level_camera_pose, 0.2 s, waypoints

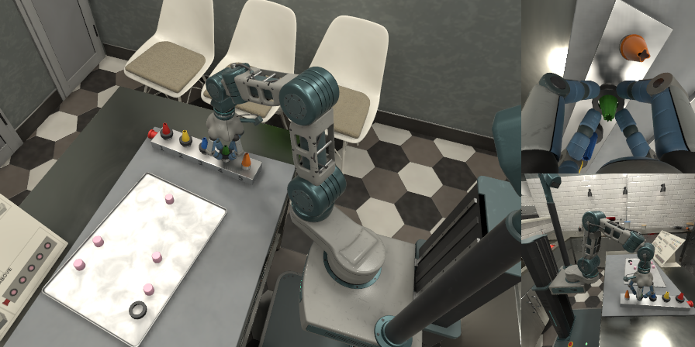R -61 908 778, 0 100 0, -70 0 -72, 35, tips 0 -27 157, 28 0 157, 0 27 157, -26 0 157. Base. Camera 993, 4 79 61, 100 -5 0
R485727444500600500430500428035t500500500i500500500m500500500r500500500 B500500500

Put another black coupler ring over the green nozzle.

R485728444500600500430500428020t500507497i489500495m500487495r513500495
